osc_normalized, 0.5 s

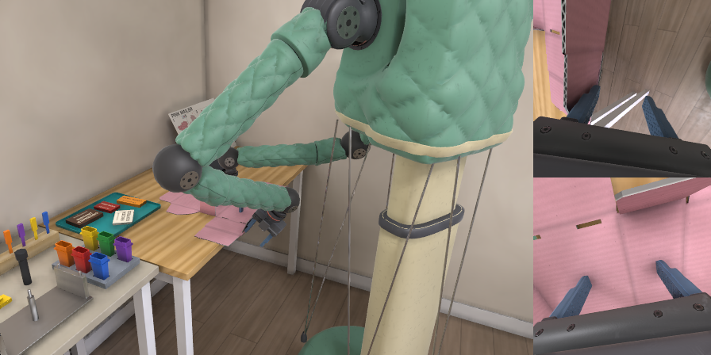R 550 287 15, 0 0 -100, 85 53 0, 100. L 318 305 0, 47 29 -84, -71 -44 -55, 66. Base. Camera -789 1015 798, 76 -52 -39, -55 -84 3

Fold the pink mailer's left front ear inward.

[0.002, 0.001, -0.002, 0.000, 0.000, 0.000, -0.82, 0.275, 0.042, 0.082, -0.139, 0.221, -0.002, -0.20, 0.000, 0.000, 0.000]
